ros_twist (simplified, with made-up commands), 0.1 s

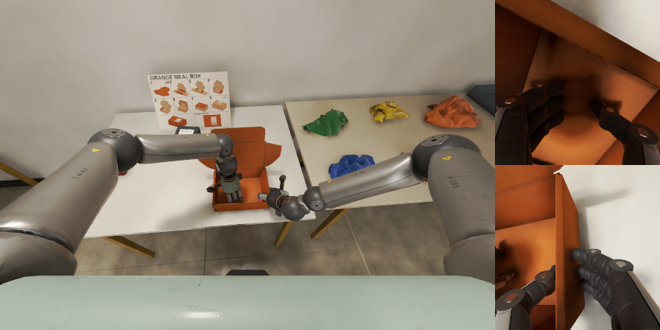R 488 -98 44, 60 21 -78, 7 -98 -21, 14, tips 0 -27 144, 23 1 145, 0 4 145, -23 7 145. L 505 71 20, 0 0 -100, 90 43 0, 34, tips 0 26 144, 23 -25 146, 0 -25 146, -23 -25 146. Base. Head 0 54. Camera 121 -2 777, 58 0 -81, 0 -100 0

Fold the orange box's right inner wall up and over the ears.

right_twist: {linear: {x: 0.007, y: 0.002, z: -0.004}, angular: {x: 0.00, y: 0.00, z: 0.00}}
right_gripper: {position: 0.001}
right_thumb: {thumb_x: 0.000, thumb_y: 0.000, thumb_z: 0.000}
right_index: {index_x: 0.000, index_y: 0.000, index_z: 0.000}
right_middle: {middle_x: 0.000, middle_y: 0.000, middle_z: 0.000}
right_ring: {ring_x: 0.000, ring_y: 0.000, ring_z: 0.000}
left_twist: {linear: {x: -0.003, y: 0.011, z: 0.065}, angular: {x: 0.00, y: 0.00, z: 0.00}}
left_gripper: {position: 0.029}
left_thumb: {thumb_x: 0.000, thumb_y: 0.000, thumb_z: 0.000}
left_index: {index_x: 0.000, index_y: 0.000, index_z: 0.000}
left_middle: {middle_x: 0.000, middle_y: 0.000, middle_z: 0.000}
left_ring: {ring_x: 0.000, ring_y: 0.000, ring_z: 0.000}
cmd_vel: {linear: {x: 0.000, y: 0.000}, angular: {z: 0.00}}
head: {pan: 0.00, tilt: 0.00}
